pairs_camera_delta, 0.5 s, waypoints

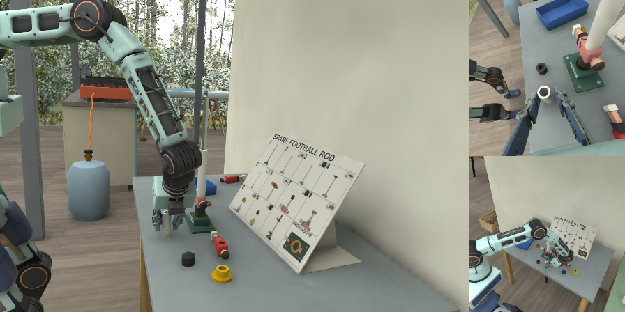R -183 181 953, -25 63 73, 94 -1 33, 37. Base. Camera 453, 7 -97 -23

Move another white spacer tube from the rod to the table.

position x=+2 y=-5 z=-5 grip=+19 | base forward=+0 left=+0 turn_left=+0.0
